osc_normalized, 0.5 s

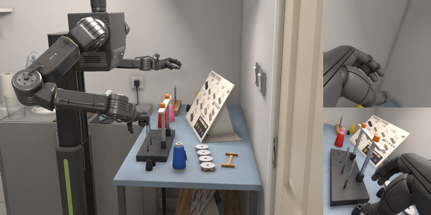R 247 -274 1035, -10 45 -89, 57 76 32, 40, tips 13 13 105, 20 65 106, 5 66 105, -8 34 55, -18 33 50. L 329 560 1134, 92 1 -38, -12 -94 -31, 25, tips 12 -21 105, 20 -58 105, 5 -58 105, -8 -33 55, -18 -32 50. Base. Camera 522 -1547 1449, -14 96 -25, 99 13 -3

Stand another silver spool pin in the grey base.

[-0.002, 0.001, 0.001, 0.000, 0.000, 0.000, 0.01, 0.000, 0.000, 0.000, 0.000, 0.000, 0.000, 0.000, 0.000, 0.000, 0.000, 0.000, 0.000, 0.000, 0.000, 0.000, -0.385, 0.245, -0.435, -0.264, -0.182, 0.292, 0.39, 0.000, 0.000, 0.000, 0.000, 0.000, 0.000, 0.000, 0.000, 0.000, 0.000, 0.000, 0.000, 0.000, 0.000, 0.000, 0.000, 0.000, 0.000]
